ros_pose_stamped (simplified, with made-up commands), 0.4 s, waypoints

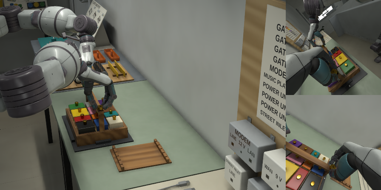R 673 -135 1022, -1 1 -100, 100 -5 -1, 16, tips 21 39 153, 33 75 155, 9 76 154. L 677 129 1021, 1 0 -100, 14 99 0, 16, tips 22 -41 152, 34 -76 154, 9 -77 154. Base. Camera 363 -1605 1708, 29 87 -40, 95 -32 -2
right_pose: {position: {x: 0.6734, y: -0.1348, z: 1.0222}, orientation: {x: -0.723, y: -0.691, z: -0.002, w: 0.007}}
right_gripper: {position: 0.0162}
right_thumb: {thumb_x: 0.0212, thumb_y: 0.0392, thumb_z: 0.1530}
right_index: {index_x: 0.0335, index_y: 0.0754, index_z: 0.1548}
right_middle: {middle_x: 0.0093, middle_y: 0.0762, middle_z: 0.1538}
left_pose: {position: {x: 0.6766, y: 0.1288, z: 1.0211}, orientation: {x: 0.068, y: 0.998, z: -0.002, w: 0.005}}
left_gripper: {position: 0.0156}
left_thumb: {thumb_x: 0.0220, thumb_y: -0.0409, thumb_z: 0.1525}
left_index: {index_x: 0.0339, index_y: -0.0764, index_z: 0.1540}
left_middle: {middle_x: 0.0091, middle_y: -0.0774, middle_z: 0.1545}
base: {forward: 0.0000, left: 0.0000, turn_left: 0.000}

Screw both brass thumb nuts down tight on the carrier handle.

right_pose: {position: {x: 0.6748, y: -0.1338, z: 1.0222}, orientation: {x: -0.944, y: -0.330, z: 0.004, w: -0.001}}
right_gripper: {position: 0.0008}
right_thumb: {thumb_x: 0.0220, thumb_y: 0.0428, thumb_z: 0.1519}
right_index: {index_x: 0.0326, index_y: 0.0726, index_z: 0.1538}
right_middle: {middle_x: 0.0091, middle_y: 0.0754, middle_z: 0.1539}
left_pose: {position: {x: 0.6776, y: 0.1267, z: 1.0213}, orientation: {x: 0.478, y: 0.878, z: -0.001, w: -0.002}}
left_gripper: {position: 0.0008}
left_thumb: {thumb_x: 0.0210, thumb_y: -0.0489, thumb_z: 0.1505}
left_index: {index_x: 0.0324, index_y: -0.0728, index_z: 0.1530}
left_middle: {middle_x: 0.0091, middle_y: -0.0714, middle_z: 0.1515}
base: {forward: 0.0002, left: -0.0001, turn_left: 0.000}
